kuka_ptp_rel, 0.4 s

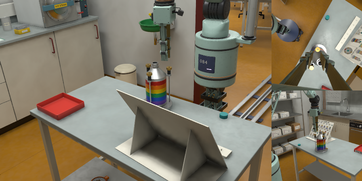R joints -7 26 113 0 41 -105, 694 77 282, 0 0 -100, 93 37 0, 34. Torso joints 156. Base. Camera 1793 890 756, -66 -62 -44, -66 75 -6

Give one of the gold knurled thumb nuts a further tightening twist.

PTP_REL {A1 -0.73, A2 1.01, A3 0.48, A4 0.33, A5 -1.22, A6 -30.01}
